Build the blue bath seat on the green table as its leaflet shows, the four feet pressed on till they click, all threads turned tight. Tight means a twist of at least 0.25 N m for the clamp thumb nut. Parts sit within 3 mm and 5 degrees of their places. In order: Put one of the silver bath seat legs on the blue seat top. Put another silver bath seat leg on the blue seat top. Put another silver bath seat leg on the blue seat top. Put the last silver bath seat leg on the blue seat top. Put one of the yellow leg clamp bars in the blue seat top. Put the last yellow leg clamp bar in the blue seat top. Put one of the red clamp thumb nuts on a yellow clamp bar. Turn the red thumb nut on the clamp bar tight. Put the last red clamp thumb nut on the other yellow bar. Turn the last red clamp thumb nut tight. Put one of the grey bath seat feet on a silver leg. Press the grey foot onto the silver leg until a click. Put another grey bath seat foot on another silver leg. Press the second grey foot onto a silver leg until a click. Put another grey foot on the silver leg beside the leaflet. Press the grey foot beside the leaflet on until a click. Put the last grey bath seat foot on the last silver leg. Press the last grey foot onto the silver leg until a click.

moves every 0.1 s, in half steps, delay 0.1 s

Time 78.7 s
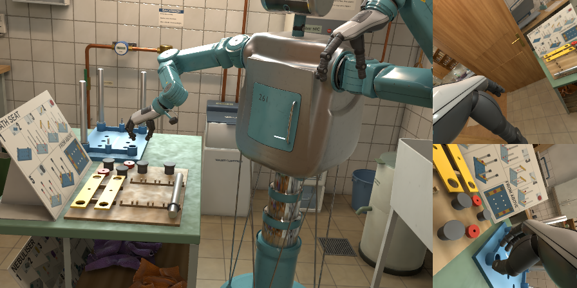C519 R442626609491595531401494489032t515523625i521571626m504570625e460567668 L571534476500600500589501545096t515512623i521394624m504394625e639540481

R538516405468504494500
R545514407469504496500e495536442
R551512407472504496500
R553508407472504496500
R555508409473504495500
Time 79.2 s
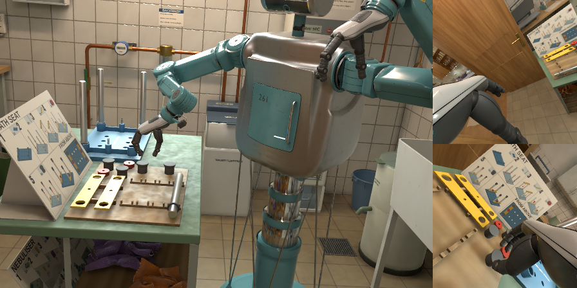C519 R454629583496600505400496494032t515523625i521571626m504570625e460578652 L571534476500600500589501545096t515512623i521394624m504394625e639540481

R557508412475504496500e513540431
R560508412478504496500e517538427
R560506412478504496500e521536426
R562506413478504496500e527536429
R558506422479502498500e530532435
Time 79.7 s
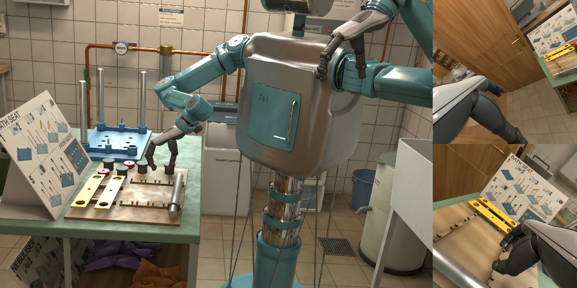C519 R471631556499598482400499499032t515523625i521571626m504570625e465588632 L571534476500600500589501545096t515512623i521394624m504394625e639540481

R552504430482502498500e529526443
R542502442486502497500e525518453
R531502457490502498500
R518502475494500500500
hold
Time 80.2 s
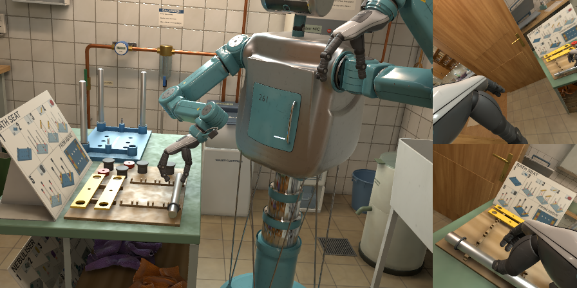C519 R480632544500596473400500500032t515523625i521571626m504570625e470593621 L571534476499600500589501545096t515512623i521394624m504394625e639540481

hold
hold
hold
R501516501
R503534503499500499500
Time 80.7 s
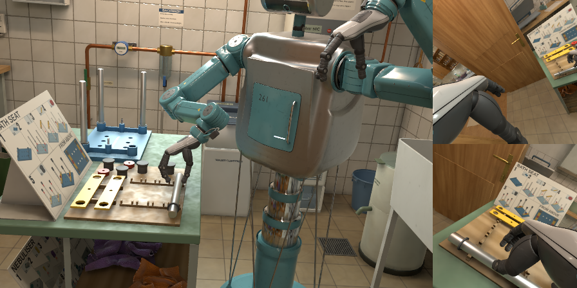C519 R480633544500596473400500500032t515523625i521571626m504570625e471593621 L571534476499600500589501545096t515512623i521394624m504394625e639540481

R501542504
R501540501
R500534500
R500528500
R500516500
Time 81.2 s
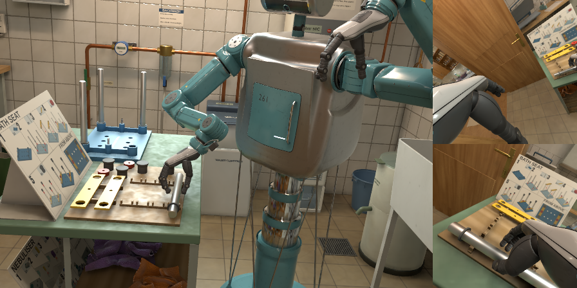C519 R480643544501596472400501500032t515523625i521571626m504570625e473597624 L571534476499600500589501545096t515512623i521394624m504394625e639540481

hold
hold
Rt500505500i500496500m500497500
Rt500507500i500494500m500495500
Ri500494500m500495500
Rt500506500i500494500m500495500
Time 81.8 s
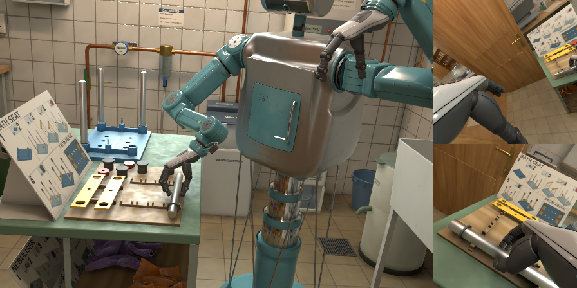C519 R480643544501596472400501500023t515528625i521566626m504566625e473597624 L571534476499600500589501545096t515512623i521394624m504394625e639540481

Rt500501499i500498499m500499500
Rt500506498i500496498m500499499
R500498500t500507498
R500480500e492490497
R499460501m500498500e486484494
R490448507501500501500e482478498
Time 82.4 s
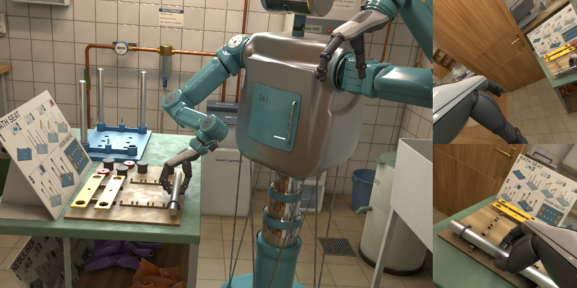C519 R480639544501596472400501500021t515529625i522565625m504566625e472595623 L571534476499600500589501545096t515512623i521394624m504394625e639540481

R477444513503498503500
R452450525507496505500
R430464540511494506500
R416470550515492508500
R413472556519490509500e460450554
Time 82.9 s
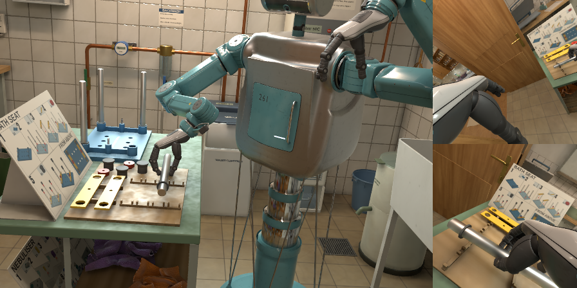C519 R464627555497598481400495494021t515529625i522565625m504566626e464587631 L571534476499600500589501545096t515512623i521394624m504394625e640540481

R416468556525488512500e464446547
R423464555529486514500e471448540
R433462551532486517500e477454532
R441462549532484517500e481458526
R449462545532484517500t502506499m500498499e483462523
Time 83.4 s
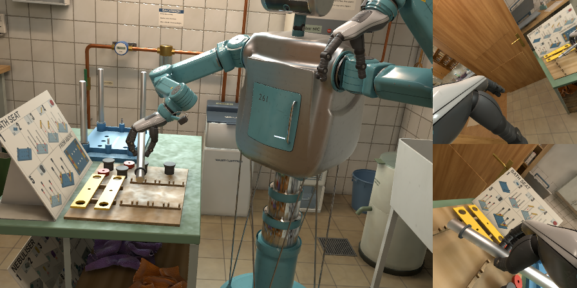C519 R445618570484598507403486478021t515529625i522565625m504566626e457574642 L571534476499600500589501545096t515512623i521394624m504394625e640540481

R456464543532484517500e486464521
R459464541532484517500
R463464540532484517500
R466464537531486515500
R469466540531486515500
